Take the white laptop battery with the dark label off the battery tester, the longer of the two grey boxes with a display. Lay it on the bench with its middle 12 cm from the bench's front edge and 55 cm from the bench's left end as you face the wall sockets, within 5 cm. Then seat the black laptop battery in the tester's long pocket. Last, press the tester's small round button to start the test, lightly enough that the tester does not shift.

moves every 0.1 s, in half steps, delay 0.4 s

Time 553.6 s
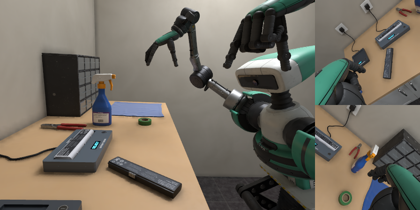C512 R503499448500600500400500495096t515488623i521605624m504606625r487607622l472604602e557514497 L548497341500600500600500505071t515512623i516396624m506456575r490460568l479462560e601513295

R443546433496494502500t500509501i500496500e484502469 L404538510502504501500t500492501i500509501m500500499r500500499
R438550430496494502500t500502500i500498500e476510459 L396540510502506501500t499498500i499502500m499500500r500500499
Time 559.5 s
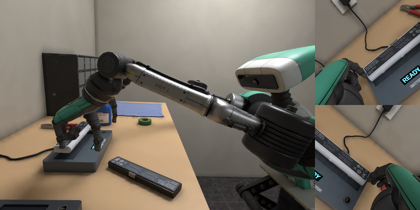C512 R450551410498600492402497482074t515502625i518591625m504592625r488592622l473594608e543529461 L454549353501600508600499492050t515498624i514409625m506456575r490460566l479461559e555528328

R600494526497494501500i512503499 L592494561503514499500i511498501
R613496531498496499500i512503500 L600496566503514499500
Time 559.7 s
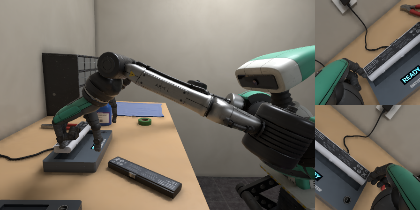C512 R450551410498600492402497482074t515502625i518591625m504592625r488592622l473594608e543529463 L454550353501600508600499492050t515498624i514409625m506456575r490460566l479461559e555528327

R619500533498496499500i513503500 L606502568503514499500
R621504534498496499500 L605502569503514499500e537498460
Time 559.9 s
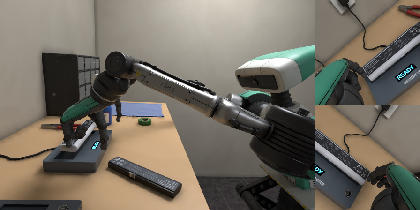C512 R453550411498600492402497483075t515502625i519591625m504592625r488592622l473594608e543530471 L457549354501600507600499492050t515498624i514409625m506456575r490460566l479461559e558527322

R618506535498496499500 L604504568503516499500e532496468
R613508534 L604504568503516499500e529498473
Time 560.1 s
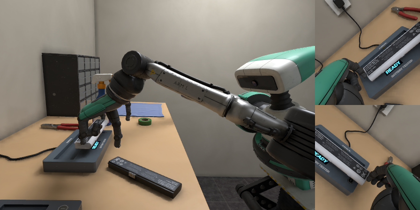C512 R461550415498600492401496484074t515502625i519591625m504592625r488592622l473594608e545531483 L464549358501600507600500491050t515498624i514409625m506456575r490460566l479461559e562527316

R603514528499494497500i513503500 L596514561i512497500e524502477
R589522521 L583520555504514498500
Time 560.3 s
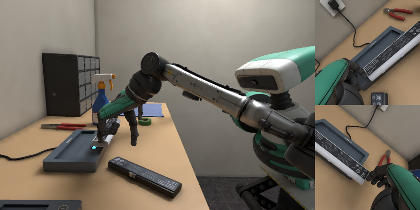C512 R475550421497600492401496486074t515502625i520591625m504592625r488592622l473594608e548531494 L477549364501600507599500489050t515498624i514409625m506456575r490460566l479461559e566527310

R565530510499492497500 L559530545
R540542500 L538540534
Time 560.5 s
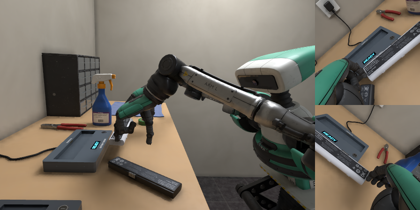C512 R486551426497600491401496488074t515502625i521591625m504592625r488592622l473594608e552532503 L487550369501600507599500487050t515498624i514409626m506456575r490460566l479461559e570527307

R520540491 L520540525i512496501
R510530488498490499500 L512528522
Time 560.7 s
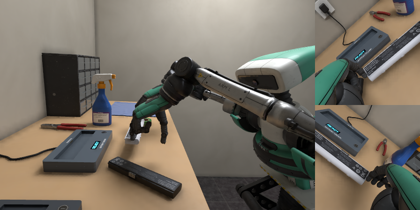C512 R497552430497600492401496490074t515502625i521591625m504592625r488592622l473594608e557534511 L496551373501600507599500486050t515498624i514410625m506456575r490460566l479461559e573527304

R509516486i513505500 L509514520
L507504519i513498500
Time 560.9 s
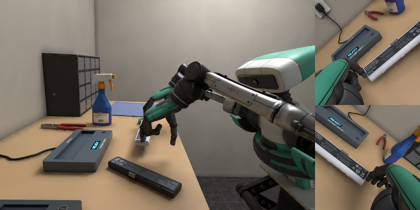C512 R503555433497600492401496490074t515502625i521590625m504592625r488592622l473594608e560535515 L502554376501600507599500485050t515498624i514409625m506456575r490460566l479461559e575528302

Ri513505499
R504498483
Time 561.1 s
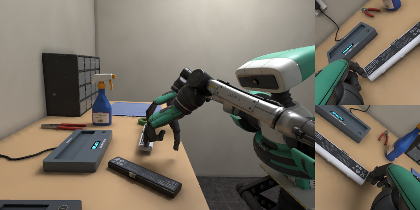C512 R505560434498600492400497491074t515502625i521590626m504592625r488592622l473594608e562537517 L504559377502600507599499485050t515498624i514409625m506456575r490460566l479461559e575529301

hold
Li513500501
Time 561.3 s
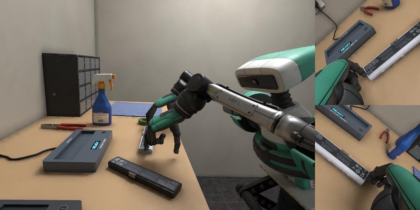C512 R505562434498600492400497491074t515502625i521590626m504592625r488592622l473594608e562538517 L504561377502600508599499485051t515498624i514407626m506456575r490460566l479461559e575530301

hold
R505496492 L506498509i513501501
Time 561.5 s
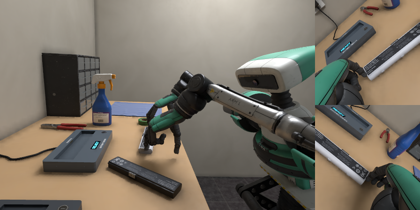C512 R506562434498600492400497491074t515502625i521591626m504592625r488592622l473594608e562538518 L505561377501600508599500485051t515498624i514407625m506456575r490460566l479461559e575530301

R505496503i514505499 L504498498
R504496512i513505499 L505498489
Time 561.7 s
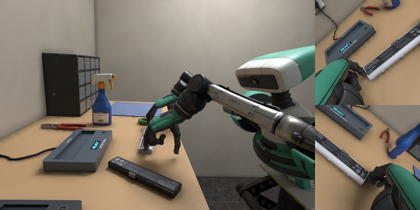C512 R506562434498600492400498491074t515502625i521591626m504592625r488592622l473594608e562538518 L504561377502600508599500485051t515498624i514407625m506456575r490460566l479461559e575530301

R502492515 L504494486502510501500t500499500i507501500
R502480511i508504499 L501482487t500496497i496506492
R502466508i504503499 L498466489t500492491i493511483
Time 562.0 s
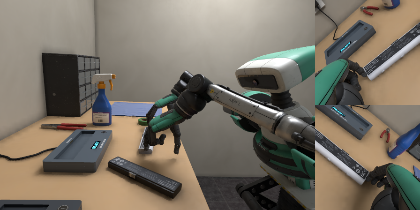C512 R506562434498600492400498491074t515502625i521591626m504592625r488592622l473594608e562538518 L504561377502600508599500485051t515498624i514407625m506456575r490460566l479461559e575530301

R502446508502498501500i497500500 L494458487500494500500t500489485i493509486e501482506
R505432510503500499500i490497501 L492456486499480502500t501486495i498506502m500500498r500500499l500499499e499476509
